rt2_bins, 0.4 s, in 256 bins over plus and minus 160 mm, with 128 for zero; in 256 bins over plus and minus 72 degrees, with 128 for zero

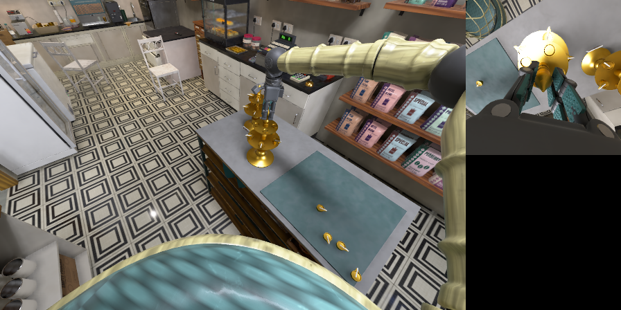R 822 148 1167, 0 0 -100, 95 30 0, 28. Base. Camera 123 30 1642, 62 26 -74, 39 -92 0

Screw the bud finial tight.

0 127 128 128 129 128 45 255 128 128 128
